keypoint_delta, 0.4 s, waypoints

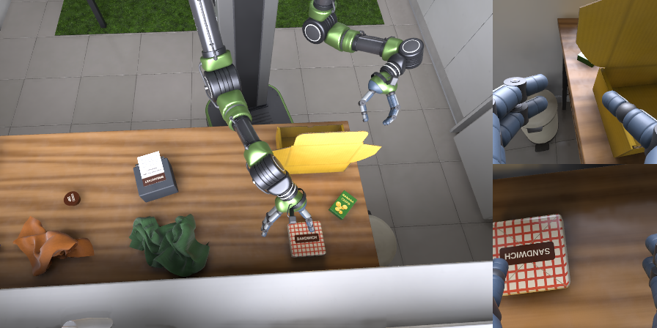R 135 946 197, 1 86 -51, -100 -1 -4, 126, tips 0 -75 146, 12 74 147, -12 74 147. L 442 873 550, -14 47 -87, -99 0 16, 52, tips 0 35 145, 12 -34 147, -12 -34 147. Base. Camera 1040, 1 92 40, 100 -1 0

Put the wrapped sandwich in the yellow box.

R566507476504513535504516524i500500500m500500500 L500501500496499501505499499t500500500i500500500m500500500 B500500500
